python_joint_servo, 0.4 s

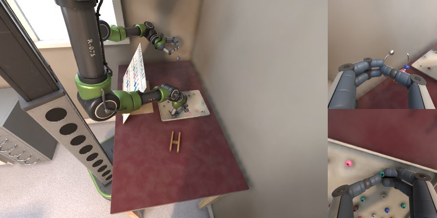R joints -2 -16 86 -13 -29 -162, 402 -222 4, 4 -1 -100, -99 12 -4, 2, tips 0 -11 129, 12 11 131, -12 6 130. L joints 6 14 65 65 -90 -29, 629 64 231, 63 -77 -14, -72 -51 -47, 0, tips 0 3 129, 12 -6 132, -12 -6 132. Torso joints 784. Base. Camera -38 -600 732, 42 49 -77, 78 -63 2
right.servo_j([-0.036, -0.280, 1.508, -0.222, -0.507, -2.830])
right.gripper.move(0.002)
right.move_thumb(0.000, -0.011, 0.129)
right.move_index(0.012, 0.011, 0.131)
right.move_middle(-0.012, 0.006, 0.130)
left.servo_j([0.108, 0.253, 1.143, 1.142, -1.580, -0.502])
left.gripper.move(0.000)
left.move_thumb(0.000, 0.003, 0.129)
left.move_index(0.012, -0.006, 0.132)
left.move_middle(-0.012, -0.006, 0.132)
torso.move(0.784)
base.move(0.000, 0.000, 0.000)

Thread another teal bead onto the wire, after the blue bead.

right.servo_j([-0.034, -0.293, 1.550, -0.206, -0.537, -2.847])
right.gripper.move(0.000)
right.move_thumb(0.000, -0.008, 0.128)
right.move_index(0.012, 0.008, 0.130)
left.servo_j([0.108, 0.253, 1.144, 1.142, -1.580, -0.501])
left.move_thumb(0.000, 0.000, 0.127)
left.move_index(0.012, -0.001, 0.129)
left.move_middle(-0.012, -0.002, 0.129)
base.move(0.000, 0.000, 0.001)
